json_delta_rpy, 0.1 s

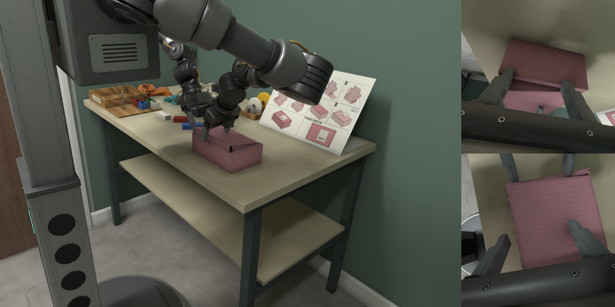R 401 22 93, 5 51 -86, 99 9 12, 87. L 416 122 82, 5 -54 -84, 100 9 0, 72. Base. Camera -177 -891 521, 52 74 -42, 83 -56 3

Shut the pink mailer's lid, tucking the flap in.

{"right": {"position": {"x": 0.6, "y": -0.3, "z": -3.2}, "grip": 0.78}}
